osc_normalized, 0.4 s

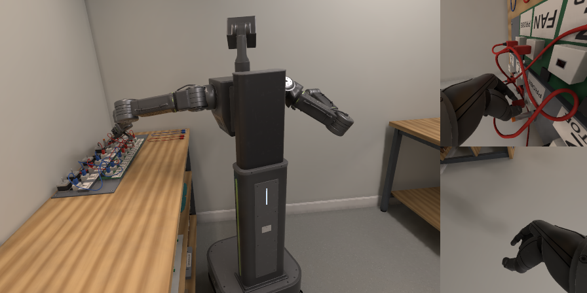R 344 -496 138, 51 -52 -68, 78 61 12, 17, tips 13 19 104, 13 60 105, 5 36 62, -8 34 55, -18 33 50. L 577 613 56, 27 70 -66, -95 32 -5, 2, tips 12 -30 104, 13 -52 105, 6 -38 53, -9 -36 47, -18 -35 43. Base. Camera -1012 463 526, 89 -29 -36, -33 -94 -6

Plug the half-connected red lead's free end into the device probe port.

[-0.001, -0.002, -0.001, 0.000, 0.000, 0.000, 0.60, 0.000, 0.000, 0.000, 0.000, 0.000, 0.000, 0.000, 0.000, 0.000, 0.000, 0.000, 0.000, 0.000, 0.000, 0.000, 0.003, -0.003, -0.007, 0.000, 0.000, 0.041, 1.00, 0.000, 0.000, 0.000, 0.000, 0.000, 0.000, 0.000, 0.000, 0.000, 0.000, 0.000, 0.000, 0.000, 0.000, 0.000, 0.000, 0.000, 0.000]
